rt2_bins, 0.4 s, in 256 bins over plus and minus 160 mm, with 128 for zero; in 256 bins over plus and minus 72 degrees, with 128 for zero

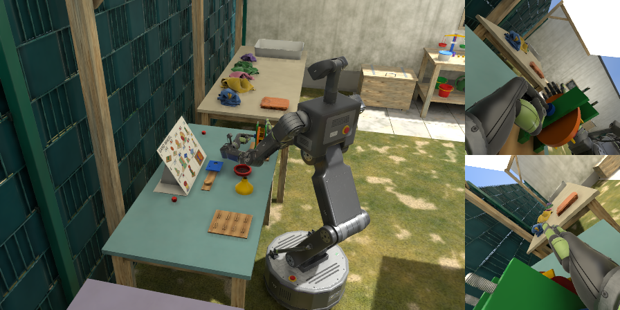R 587 0 130, 84 54 -1, 54 -84 0, 29, tips 56 104 74, 27 143 97, 4 153 102, -17 145 97, -40 123 85. L 529 80 112, -32 -95 4, -95 32 -6, 0, tips 21 -44 80, 18 -46 124, 6 -44 75, -10 -40 67, -22 -38 60. Base. Camera -1195 1392 1282, 71 -48 -52, -55 -84 2

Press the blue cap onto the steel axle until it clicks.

0 128 128 128 128 128 128 177 128 128 128 128 128 128 128 128 128 128 128 128 128 128 128 128 128 128 128 128 128 255 128 128 128 129 131 127 128 128 128 128 128 128 128 128 128 128 128 128
